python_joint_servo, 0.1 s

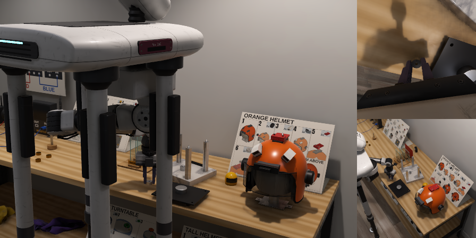R joints -111 81 113 140 114 82 -68, 461 180 41, 0 0 -100, 59 -81 -1, 24. Torso joints 677. Base. Camera -840 -853 752, 80 55 -26, 57 -82 2
arm.servo_j([-1.934, 1.416, 1.981, 2.437, 1.988, 1.438, -1.192])
arm.gripper.move(0.024)
torso.move(0.677)
base.move(0.000, 0.000, 0.000)

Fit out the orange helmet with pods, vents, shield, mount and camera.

arm.servo_j([-1.820, 1.448, 1.855, 2.438, 1.818, 1.541, -1.258])
arm.gripper.move(0.000)
